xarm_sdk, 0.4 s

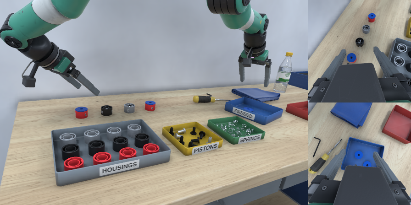R 206 -486 132, 31 -43 -85, -81 -58 0, 80. L 173 140 112, 45 -56 -69, -78 -63 1, 80. Base. Camera -533 108 328, 91 -25 -34, -23 -97 7
right.set_servo_cartesian([206.5, -486.3, 131.9, 180.0, -32.2, -54.6])
right.set_gripper_position(847)
left.set_servo_cartesian([172.9, 139.7, 112.2, 179.4, -46.4, -50.4])
left.set_gripper_position(846)
base.move(0.0, 0.0, 0.0)

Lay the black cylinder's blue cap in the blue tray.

finish()
